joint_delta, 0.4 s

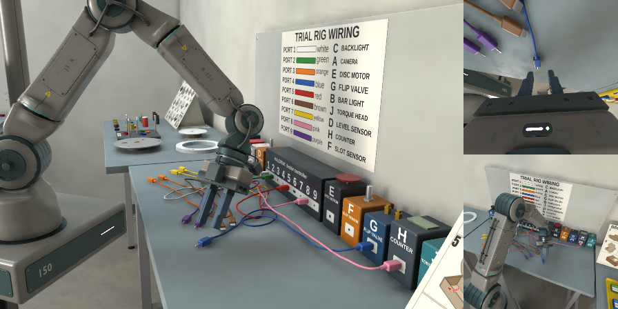R joints -30 30 -7 109 -19 64 145, 461 95 904, -18 -46 -87, 94 -35 0, 30. Torso joints 475. Base. Camera 768 -618 1237, -33 91 -24, 94 34 0

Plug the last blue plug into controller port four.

R500505500501500494501500 B500500500
